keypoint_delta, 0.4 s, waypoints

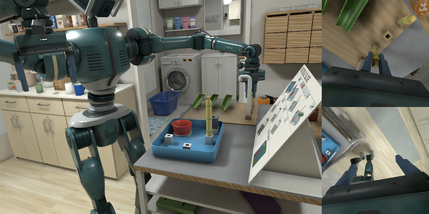R -297 105 609, 0 100 0, -77 0 -64, 110. L 406 327 1095, 0 100 1, 99 0 11, 19. Base. Camera 423, -2 31 95, 100 8 0

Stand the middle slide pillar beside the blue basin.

R500500500 L500474500479501498517501502 B500500500
